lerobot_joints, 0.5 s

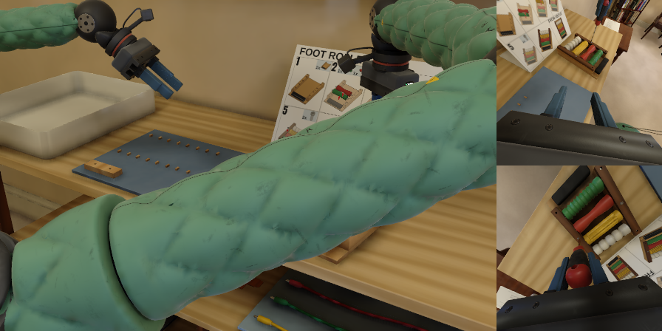R joints 125 49 -121 94 -69 85 71, 814 -351 215, 1 0 -100, 54 84 0, 33. L joints 100 55 -86 120 106 -47 -7, 707 80 248, 26 -72 -64, -94 -34 0, 46. Torso joints 465. Base. Camera -125 -674 611, 75 50 -44, 56 -83 0
{"right_j1.pos": 125.3, "right_j2.pos": 49.3, "right_j3.pos": -121.4, "right_j4.pos": 94.5, "right_j5.pos": -68.6, "right_j6.pos": 84.7, "right_j7.pos": 70.7, "right_grip.pos": 30, "left_j1.pos": 100.1, "left_j2.pos": 55.1, "left_j3.pos": -86.4, "left_j4.pos": 119.5, "left_j5.pos": 105.7, "left_j6.pos": -47.1, "left_j7.pos": -6.6, "left_grip.pos": 41, "t1.pos": 464.6, "forward.pos": 0.0, "left.pos": 0.0, "turn_left.pos": 0.0}

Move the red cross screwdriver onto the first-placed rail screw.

{"right_j1.pos": 125.5, "right_j2.pos": 49.1, "right_j3.pos": -122.1, "right_j4.pos": 94.5, "right_j5.pos": -68.5, "right_j6.pos": 84.4, "right_j7.pos": 78.7, "right_grip.pos": 0, "left_j1.pos": 100.1, "left_j2.pos": 55.1, "left_j3.pos": -86.4, "left_j4.pos": 119.5, "left_j5.pos": 105.7, "left_j6.pos": -47.1, "left_j7.pos": -6.5, "left_grip.pos": 41, "t1.pos": 464.2, "forward.pos": 0.0, "left.pos": 0.0, "turn_left.pos": 0.0}
